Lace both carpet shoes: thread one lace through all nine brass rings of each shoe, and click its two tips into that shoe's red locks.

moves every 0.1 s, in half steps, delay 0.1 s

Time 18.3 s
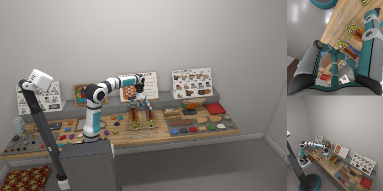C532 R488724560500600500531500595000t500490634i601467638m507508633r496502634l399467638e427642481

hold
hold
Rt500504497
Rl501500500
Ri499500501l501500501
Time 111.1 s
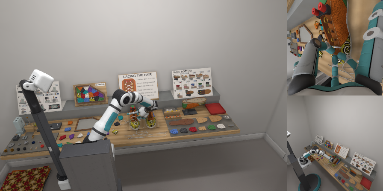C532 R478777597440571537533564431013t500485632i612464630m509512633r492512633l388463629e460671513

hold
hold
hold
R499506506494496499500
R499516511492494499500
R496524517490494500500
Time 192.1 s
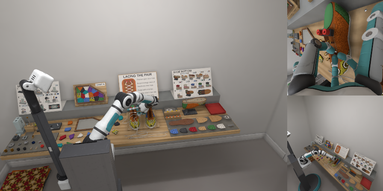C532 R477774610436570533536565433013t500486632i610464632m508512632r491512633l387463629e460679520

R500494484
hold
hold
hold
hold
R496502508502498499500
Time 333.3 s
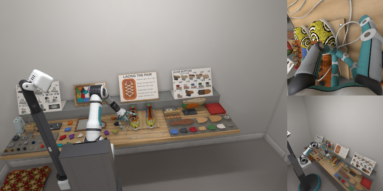C532 R453790597554584495459531586000t500493636i591470644m506503637r495505637l403469642e416666527

R488488507504502507500
R484486508505502509500
R482486507505502512500t500509493i499500501r506493494l497499498
R482486507506504513500t500508493i498501501r506494494
R482484507507504512500t500507494r505495495
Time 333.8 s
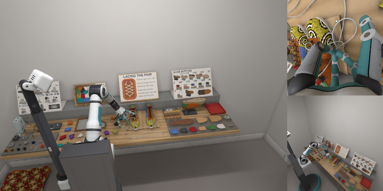C532 R449787599547588497459525588000t500493636i591470644m506503637r495505637l403469642e416664525

R483478504508506516500i499500500
R484472503509508521500i501500500l497499498
R490464503511512522500t500508493
R493456504509512524500t500507494
R499444508505510525500
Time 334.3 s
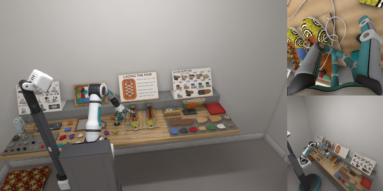C532 R444779602530595503464509593000t500493635i591471644m506503637r495505637l400468640e418658518

R505438509502510524500
R509438511499510521500t500508493
R508442509498508520500t500507494
R506452508498506517500
R507464505500506513500i501499499
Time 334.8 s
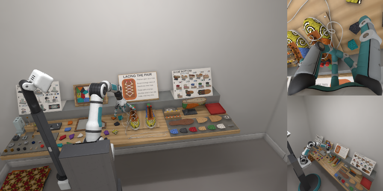C532 R445764604511599501470502595000t500493635i591471645m506503637r495505637l399467640e422656514

R504480502
hold
hold
hold
hold
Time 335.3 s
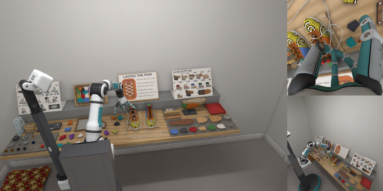C532 R445762605509600501472501596000t500493635i592470644m506503637r495505637l399467640e423655513

hold
hold
hold
hold
hold
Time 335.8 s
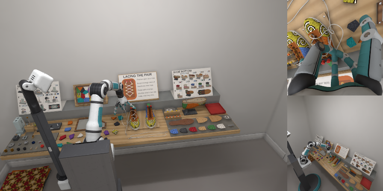C532 R445762605509600501472501596000t500493635i592470644m506503637r495505637l399467640e423655513

hold
hold
hold
hold
hold
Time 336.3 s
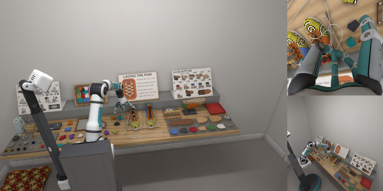C532 R445762605509600501472501596000t500493635i592470644m506503637r495505637l399467640e423655513

hold
hold
hold
hold
hold
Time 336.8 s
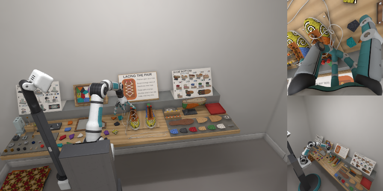C532 R445762605509600501472501596000t500493635i592470644m506503637r495505637l399467640e423655513

hold
hold
hold
hold
hold
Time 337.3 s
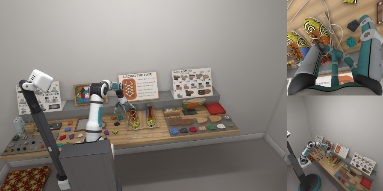C532 R445762605509600501472501596000t500493635i592470644m506503637r495505637l399467640e423655513

hold
hold
hold
hold
hold
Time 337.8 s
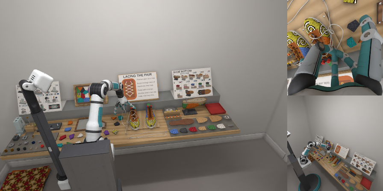C532 R445762605509600501472501596000t500493635i592470644m506503637r495505637l399467640e423655513

hold
R503492510500502503500
R506484523500504503500
R512476542499506506500
R516470554501510507500
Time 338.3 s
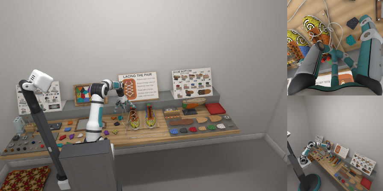C532 R446760608507600501474501596000t500493635i592470644m506503637r495505637l399467640e423657515

R521466563502512509500
R525466568502512509500
R535476564504510507500t500508494
R544488560504510505500t500509493i499501501r506494494
R548496551505510503500t500509492i498501501m492494493r506493493l501500500
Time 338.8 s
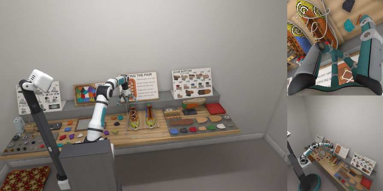C532 R453752626500600502483498599000t500493635i592470644m506504637r495505637l399467640e428668527

R544506541506508501500t500510491m492493492r507492492
R533520527503506500500t500511491m491492491
R518532516t500512490r508491491l504501502
R509538508499502498500t500509492i499500501m492494492r506493493l506502504
R503538503499500498500t500507494m493495494r505495495l506502504
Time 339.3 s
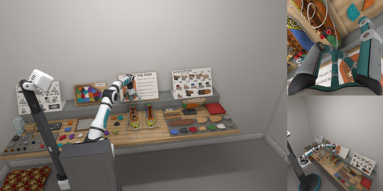C532 R462759635499600503489497599000t500493635i590471645m506504637r495505637l404469642e434682536

R498538501499500498500i501500500
R500538500499500498500l501500500
R500538500497500500500l499500499
R497538500496500498500
R489532499493500495500i501499499l501500500
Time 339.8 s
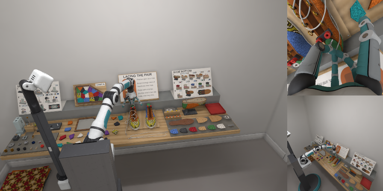C532 R462769636500600500489500599000t500493635i590471645m506504637r495505637l406470643e435688539

R481522495492500491500
R476512494493500488500l502501501
R474504490494500492500
R477504491500500500500
R481502493505500506500
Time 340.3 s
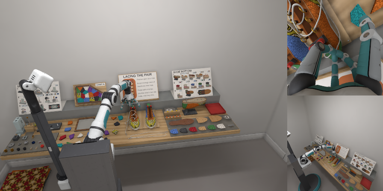C532 R456774635506600495489506599000t500493635i591470644m506504637r495505637l408470644e431688540

R485500492508500509500
R485500492508500509500
R492500494505500506500
hold
hold
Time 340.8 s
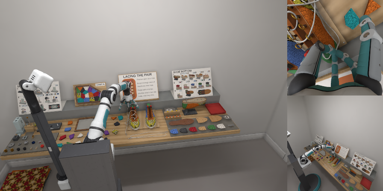C532 R453774634500600500489500599000t500493635i591470644m506504637r495505637l408470644e431684538

hold
hold
R503486500
R505474503503500500500
R509466505504500502500
R512460505504500502500
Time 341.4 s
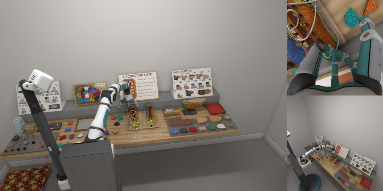C532 R454771634500600501489499599000t500493635i591470644m506504637r495505637l408470644e431683537

R515458506506500501500
R518458506506500501500
R524462504506500501500
R529466504506500501500
R532468504506500501500
